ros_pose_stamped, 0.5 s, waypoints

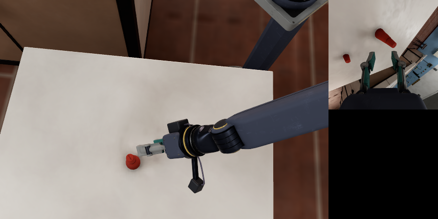R 607 75 882, 47 -45 -76, 80 -16 58, 43. Camera 671 196 1600, -20 -23 -95, -78 63 1
pose: {position: {x: 0.6074, y: 0.0754, z: 0.8823}, orientation: {x: 0.758, y: 0.554, z: 0.062, w: 0.339}}
gripper: {position: 0.0433}

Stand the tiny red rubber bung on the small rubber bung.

pose: {position: {x: 0.5655, y: 0.0670, z: 0.8683}, orientation: {x: 0.871, y: 0.375, z: 0.218, w: 0.230}}
